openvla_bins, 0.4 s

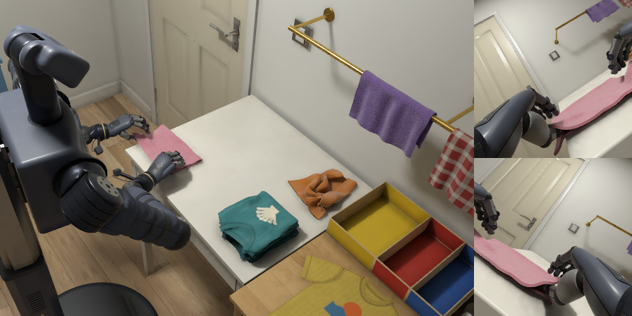R -229 19 1790, 39 3 92, 45 -88 -16, 21, tips 15 29 124, 21 64 126, 4 65 126, -13 64 122, -29 69 110. L -353 -92 1899, 68 29 68, -61 74 29, 21, tips 15 -29 124, 22 -63 127, 4 -66 125, -14 -68 123, -29 -69 110. Base. Camera 2095, 6 -72 -69

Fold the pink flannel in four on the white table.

128 127 127 128 128 128 101 127 127 127 128 128 127 128 130 127 128 131 128 129 130 128 128 126 128 128 128 128 101 128 128 128 127 123 128 128 124 128 128 124 127 128 128 128 128 128 128
